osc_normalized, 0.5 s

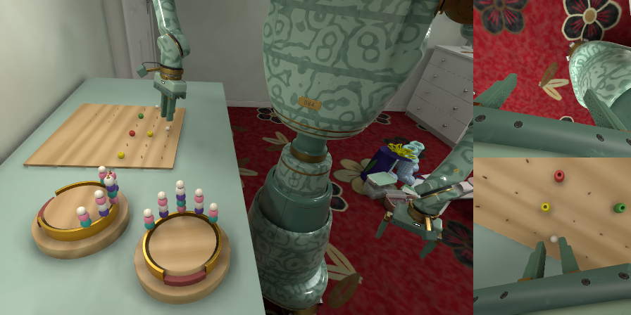R 245 -409 885, 17 -5 -98, -28 -96 1, 23. L 88 354 655, -1 1 -100, 0 -100 -1, 110. Base. Camera 803 160 1282, -72 -39 -57, -53 85 8

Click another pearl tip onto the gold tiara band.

[-0.001, -0.005, -0.047, 0.000, 0.000, 0.000, 0.59, 0.000, 0.000, 0.000, 0.000, 0.000, 0.000, -1.00, 0.000, 0.000, 0.000]
